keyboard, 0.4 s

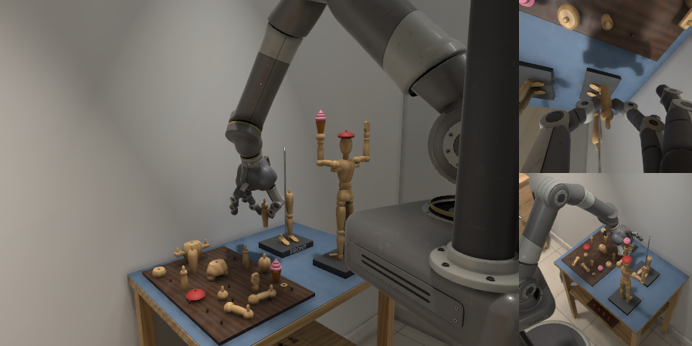R 8 302 1002, 17 90 41, -83 -9 54, 15, tips 0 -20 175, 30 94 176, 0 19 177, -30 94 176. Camera 454, -1 19 98, 100 3 0

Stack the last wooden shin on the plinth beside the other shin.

> d37 f33 w44 e3 x15
